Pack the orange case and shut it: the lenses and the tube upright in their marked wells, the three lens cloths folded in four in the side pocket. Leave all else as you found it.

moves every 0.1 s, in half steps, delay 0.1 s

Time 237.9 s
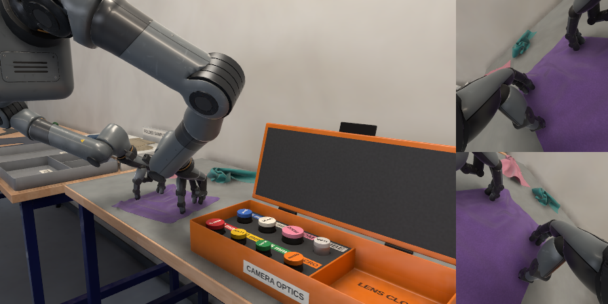C512 R476595504500600501544499590067t517505623i527588625m506589624r487540567e498505408 L439596531500600501430501429067t516497623i527413625m506412625r487459567e334527529

Rt500506500i500495500m500495500 Lt501494500i499505500m500505500
Rt500506500i500495500m500495500 Lt500493500i500505500m500505500
Rt500506500i500495500m500495500 Li500505500m500505500
Ri500495500m500495500 Lt500493500i500505500m500505500
Rt500506500i500495500m500495500 Li500505500m500505500
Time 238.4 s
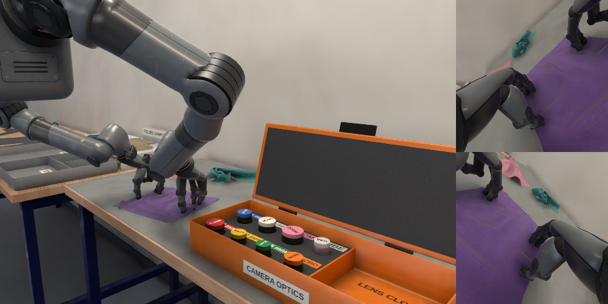C512 R476595504500600501544499590055t517510623i527580625m506582624r487540567e498505408 L439596531501600501430501429055t516492623i526422625m506420625r487459567e334527529

Ri500495500m500495500 Lt501494500i500505500m500505500
Rt500505500i500495500m500495500 Lt501494500i500505500m500505500
Rt500505500i500495500m500495500 Li500505500m500505500
Rt500505500i499495500m500495500 Lt500494500i500505500m500505500
Rt500505500i499494500m500495500 Lt500494500i500505500m500505500
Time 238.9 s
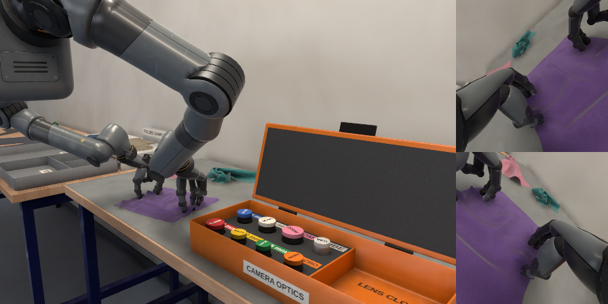C512 R476594504500600501544499590045t516513623i526574625m506575624r487540567e498505408 L439596531501600501430501429044t517489623i526430625m506426625r487459567e334527529

Rt500505500i499494500m500495500 Li500505500m500505500
Rt501505500i499494499m500495500 Lt500494500i500505500m500505500
Rt501505500i499493499m500495500 Lt500493500i500505500m500506500
Rt501505500i499493499m500495500 Li500505500m500506500
Rt500505500m500495500 Lt501493500i500505500m500506500
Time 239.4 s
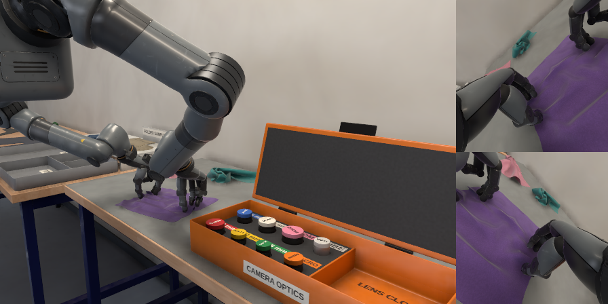C512 R476594504500600501544499590033t516517623i525566624m506567624r487540567e498505408 L439596531501600501430501429033t516485623i525437625m506434625r487459567e334527529

R501504502t500506500i500496500m500495500 Lt501493500i500505500m500506500
Rm500495500 Li499506500m500506500
Rt501507500i500497500m500495500 Lt501493500i499506500m500506500
Rt501502500i500496500m500495500 Lt500492500i499506500m500506500
Rm500495500 Lt500492500i499506500m500506500
